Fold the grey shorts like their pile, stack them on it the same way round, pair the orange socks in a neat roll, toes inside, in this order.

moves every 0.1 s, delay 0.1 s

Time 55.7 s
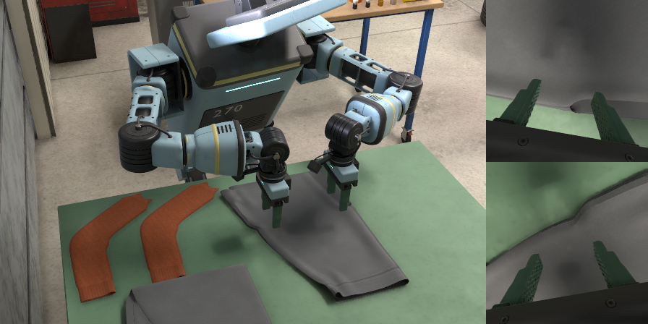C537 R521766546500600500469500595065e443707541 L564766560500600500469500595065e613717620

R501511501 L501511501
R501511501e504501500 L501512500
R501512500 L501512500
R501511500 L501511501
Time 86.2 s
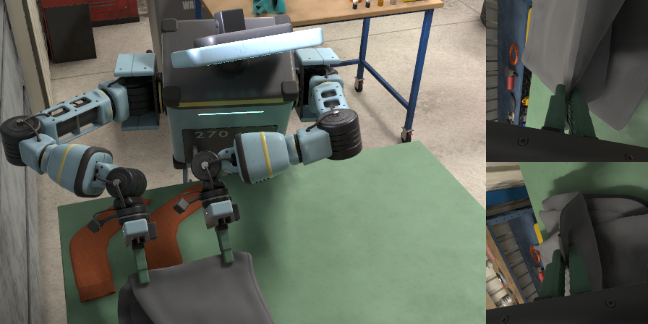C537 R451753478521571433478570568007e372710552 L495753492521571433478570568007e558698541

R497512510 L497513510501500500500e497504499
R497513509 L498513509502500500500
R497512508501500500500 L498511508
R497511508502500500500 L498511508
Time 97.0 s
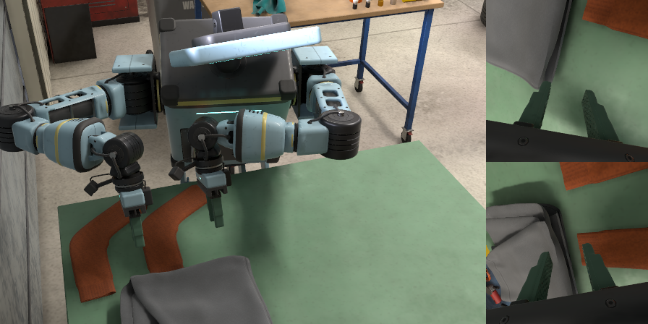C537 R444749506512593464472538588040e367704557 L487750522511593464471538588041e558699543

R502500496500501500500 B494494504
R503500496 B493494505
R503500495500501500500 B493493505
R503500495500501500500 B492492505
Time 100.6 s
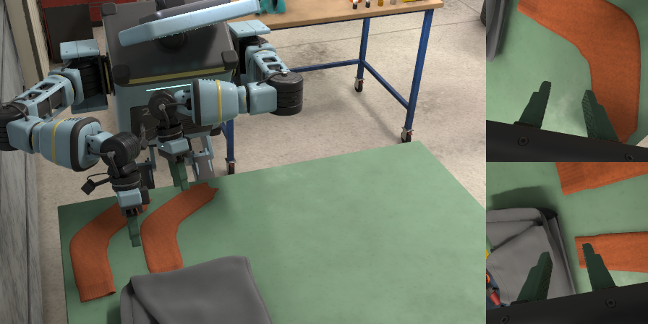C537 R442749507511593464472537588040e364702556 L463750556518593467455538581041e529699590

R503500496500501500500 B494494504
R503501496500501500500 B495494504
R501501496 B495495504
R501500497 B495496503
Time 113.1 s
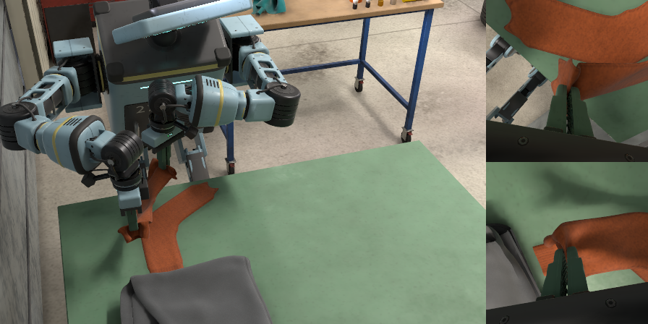C537 R439749519500600500476500597004e371701555 L450750579493600506438500421004e527710595

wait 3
R503501500498500500500 L502502500501500498500
R505503499497500499500 L505503500502500497500
R506505499497500499500 L506504499503500497500
R506505499497500499500 L506505498503500497500e500495500
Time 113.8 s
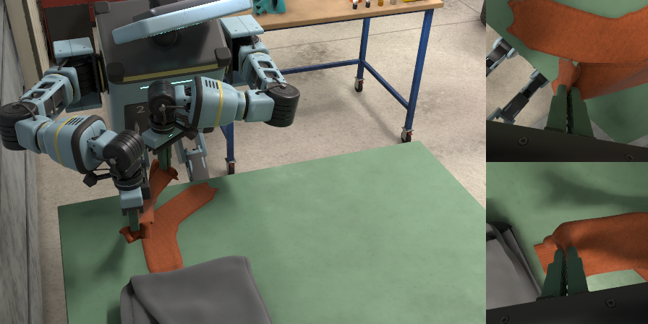C537 R440750519501600498476502597004e371701555 L451751579495600507438503421004e526710595

R506505499496500499500 L506506499503500496500e499491500
R506505499496500499500 L507505499503500496500e499492500
R507506499496500499500 L506506499503500497500e499495500
R507507499496500499500 L506506499503500497500
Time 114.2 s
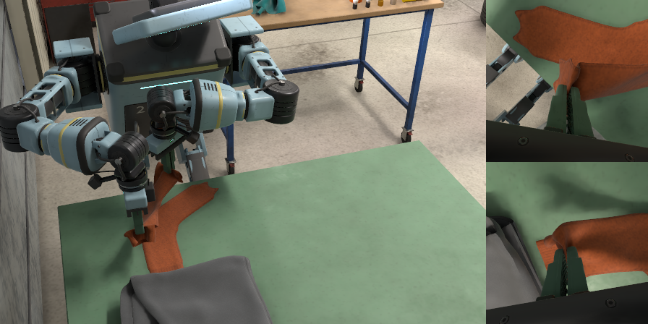C537 R443752519502600492476508597004e371702555 L453753579501599512439510422004e526708595

R507506499496500499500 L507506499503500496500
R507507499497500499500 L507507499503500496500e499497500
R507508499496500499500 L507508499504500495500e497491500
R507509498495500499500 L508508499504500495500e497492500
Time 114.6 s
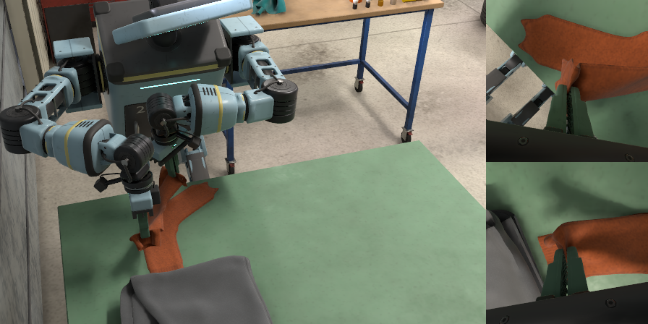C537 R446755518504599487476513596004e372703555 L456756578506598516439517422004e526707595

R508509498495500499500 L508509499504501495500
R509509499496500499500 L508509498504501495500
R509510499496500499500 L508510499505500495500
R508511498496500499500 L508511499504500495500e496500499
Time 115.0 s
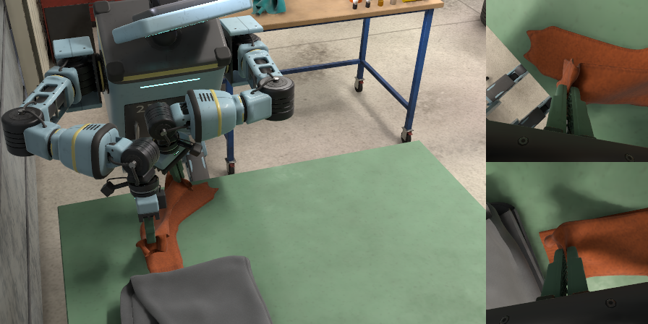C537 R449759518505598480476520595004e374705555 L460760578514596523440526424004e524706594

R507511498496500499500 L507511499503500496500e495494499
R506510499497500499500 L506509498502500497500e498496500
R505509500 L505509499502500498500e499500500
R505509499499500500500 L505510499501500498500
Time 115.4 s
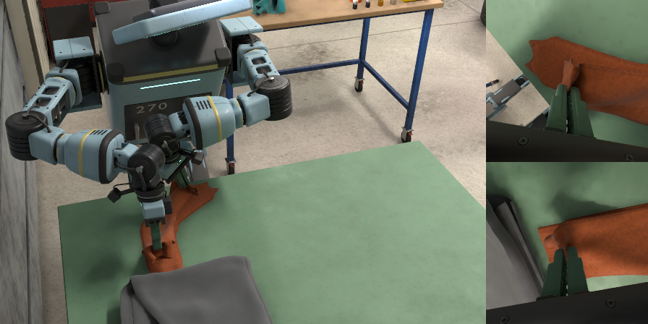C537 R453764517507597475477526594004e376708554 L463765577520594528442534426004e522705594

R504510499499500500500 L504509499
R504509500 L504509499501501499500
R504509499 L504509499
R504509499499500500500 L504508499500500499500
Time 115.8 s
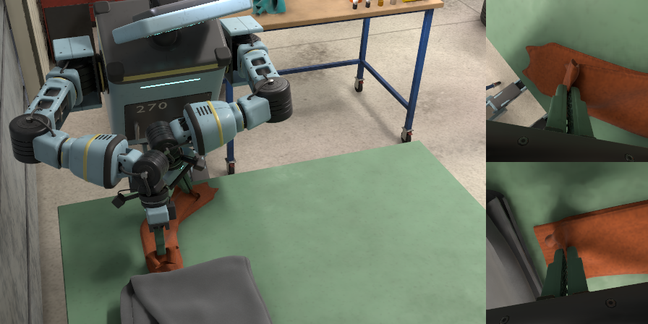C537 R454768517507596474476527593004e377709554 L465769577521593529442536427004e522707594

R503509500 L504508500500500499500
R503508500 L503508500
R502508499 L502508500
R501508499 L502508500500500499500
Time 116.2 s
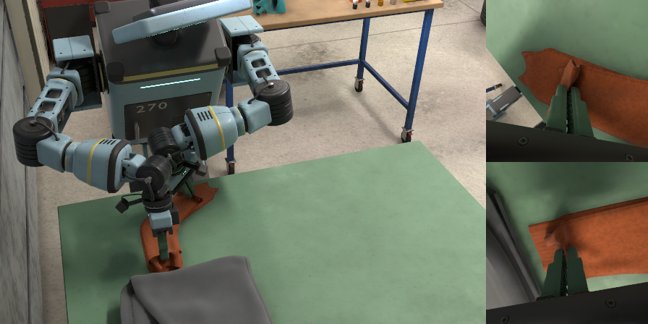C537 R456772517507596473476527593004e379712554 L466772577523593529442537427004e523709594

R501505500
hold
R500500500
hold
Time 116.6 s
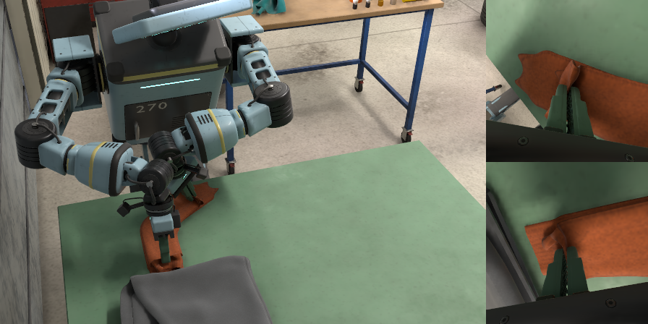C537 R456774517507596473476527593004e379713554 L467774577523593529443537427004e523710594

L500501499499500501500
R500502501505500501500 L500502499495500505500
R500503502510500502500 L499504499490500509500
R500504501512500503500 L500504499487500510500
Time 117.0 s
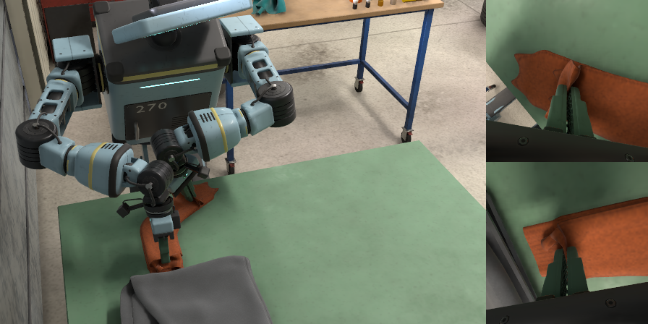C537 R456775517505598480476520595004e381713554 L467775576517596521441527424004e528710595

R500503501512500503500 L500504499487500510500
R500503501510500502500 L499503500489500509500
R500503500508500502500e512499500 L499502501491500508500e519499507
R500502499506500502500 L501501501493500506500
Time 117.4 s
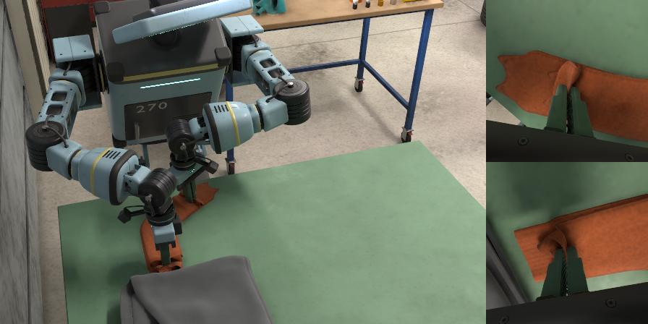C537 R456776517502600494476506597004e385715554 L467776576505600506439508422004e535710598

R500501499504500501510 L502501501495500504510
R500501497502500500506 L502501502498500502506
R501501496501500500510 L502501503500500500513
R501500496 L503501503
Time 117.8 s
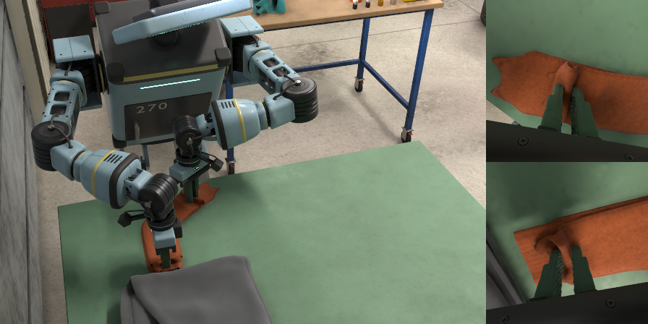C537 R456776516500600500476500597009e389714554 L467777577500600500438500421009e540710600

R501500495500500500515 L503501503500500500520
R501501494 L503501504
R501501494500500500509 L503501504500500500510
R501500495 L504501504
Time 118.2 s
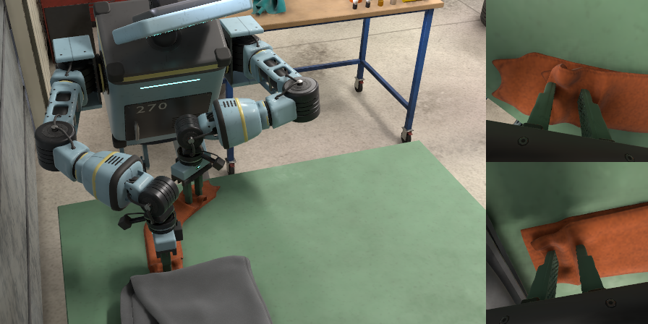C537 R457776514500600500476500597031e391715554 L468777579500600500438500421037e542710600

R501501496500500500508 L504500504500500500510
R501501496 L504500505
R501500496500501500508 L503500505500500500510
R501500497 L503500504
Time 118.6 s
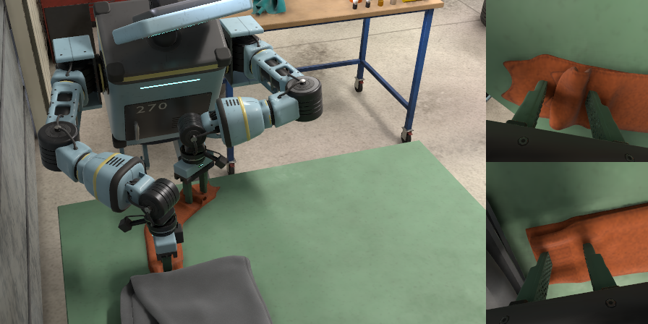C537 R457776512500600500476500597047e392715554 L470777581500600500438500421057e543710601

R501501498 L504500504500500500510
L504500505
R500500500 L504500505
hold
